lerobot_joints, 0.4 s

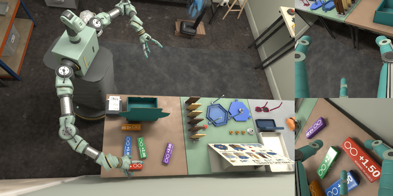R joints 82 65 -85 55 -85 57 -62, 643 -580 91, 66 16 -74, -64 -39 -66, 100, tips 0 -58 146, 50 29 146, -50 29 146. L joints 60 73 -47 135 -137 69 -58, 499 258 199, 74 -37 -57, -32 -93 19, 142, tips 0 82 147, 71 -41 147, -71 -41 147. Torso joints 236. Base. Camera 562 -624 1304, 2 40 -92, 95 29 14
{"right_j1.pos": 82.5, "right_j2.pos": 65.4, "right_j3.pos": -85.0, "right_j4.pos": 54.7, "right_j5.pos": -84.6, "right_j6.pos": 57.1, "right_j7.pos": -61.6, "right_grip.pos": 70, "right_thumb_x.pos": 0.0, "right_thumb_y.pos": -58.3, "right_thumb_z.pos": 146.4, "right_index_x.pos": 49.9, "right_index_y.pos": 28.8, "right_index_z.pos": 146.5, "right_middle_x.pos": -49.9, "right_middle_y.pos": 28.8, "right_middle_z.pos": 146.5, "left_j1.pos": 59.5, "left_j2.pos": 73.2, "left_j3.pos": -47.0, "left_j4.pos": 135.3, "left_j5.pos": -136.9, "left_j6.pos": 69.5, "left_j7.pos": -58.3, "left_grip.pos": 100, "left_thumb_x.pos": 0.0, "left_thumb_y.pos": 82.0, "left_thumb_z.pos": 146.6, "left_index_x.pos": 71.1, "left_index_y.pos": -41.1, "left_index_z.pos": 146.5, "left_middle_x.pos": -71.1, "left_middle_y.pos": -41.1, "left_middle_z.pos": 146.5, "t1.pos": 235.7, "forward.pos": 0.0, "left.pos": 0.0, "turn_left.pos": 0.0}

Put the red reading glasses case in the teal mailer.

{"right_j1.pos": 82.2, "right_j2.pos": 64.4, "right_j3.pos": -86.5, "right_j4.pos": 53.4, "right_j5.pos": -86.9, "right_j6.pos": 56.2, "right_j7.pos": -55.4, "right_grip.pos": 70, "right_thumb_x.pos": 0.0, "right_thumb_y.pos": -58.4, "right_thumb_z.pos": 146.4, "right_index_x.pos": 49.9, "right_index_y.pos": 29.4, "right_index_z.pos": 146.4, "right_middle_x.pos": -49.9, "right_middle_y.pos": 29.4, "right_middle_z.pos": 146.4, "left_j1.pos": 59.5, "left_j2.pos": 73.2, "left_j3.pos": -46.9, "left_j4.pos": 135.3, "left_j5.pos": -136.9, "left_j6.pos": 69.5, "left_j7.pos": -58.3, "left_grip.pos": 100, "left_thumb_x.pos": 0.0, "left_thumb_y.pos": 82.0, "left_thumb_z.pos": 146.6, "left_index_x.pos": 71.1, "left_index_y.pos": -41.1, "left_index_z.pos": 146.5, "left_middle_x.pos": -71.1, "left_middle_y.pos": -41.1, "left_middle_z.pos": 146.5, "t1.pos": 235.7, "forward.pos": 0.0, "left.pos": 0.1, "turn_left.pos": 0.0}
